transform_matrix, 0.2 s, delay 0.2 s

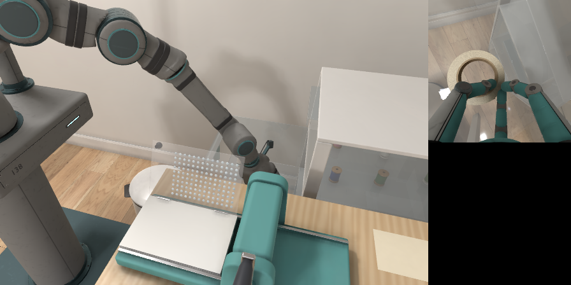R 648 389 43, 34 25 -91, 62 -78 2, 10, tips 0 -18 179, 10 9 176, -7 10 174. Camera 687 -372 856, -23 74 -63, 96 29 -1
matrix: 0.706 0.620 0.342 0.648 0.567 -0.784 0.252 0.389 0.425 0.016 -0.905 0.043; gripper: 0.010; thumb: 0.000 -0.018 0.179; index: 0.010 0.009 0.176; middle: -0.007 0.010 0.174

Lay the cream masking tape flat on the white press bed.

matrix: 0.707 0.620 0.340 0.643 0.567 -0.784 0.252 0.386 0.423 0.015 -0.906 0.107; gripper: 0.000; thumb: 0.000 0.005 0.164; index: -0.006 -0.008 0.161; middle: 0.001 -0.008 0.164
